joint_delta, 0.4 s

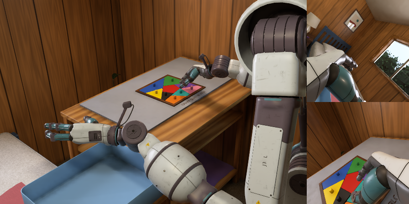R joints -2 34 -3 117 -1 -54 108, 603 -379 75, 65 38 -65, 46 -89 -6, 19, tips 21 31 153, 23 86 155, 8 55 89. L joints -2 25 2 122 -35 -39 133, 632 385 239, 95 -26 -18, -29 -94 -16, 119, tips 21 14 152, 30 -130 154, 6 -130 154. Torso joints 554. Base. Camera -173 1083 865, 48 -73 -48, -85 -53 -4

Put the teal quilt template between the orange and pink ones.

R433529542608521459507499t500500500i499500500m500500504 L501500500501500499500500 B500500500
